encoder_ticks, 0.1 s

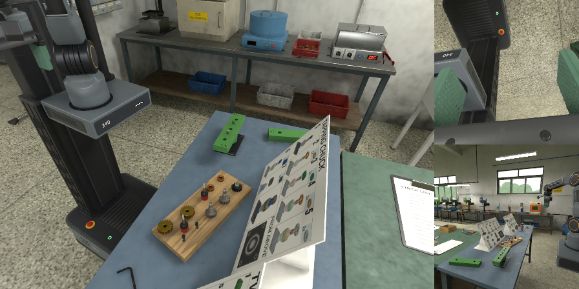R joints 47 2 96 0 82 -47, 321 -285 441, 0 0 -100, 0 -100 0, 94. Torso joints 587. Base. Camera 908 -506 645, -38 68 -63, 87 50 1
2588,2073,3142,2048,2977,1508,94,587,0,0,2048

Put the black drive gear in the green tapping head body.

2584,2077,3138,2047,2978,1512,94,587,6,0,2057
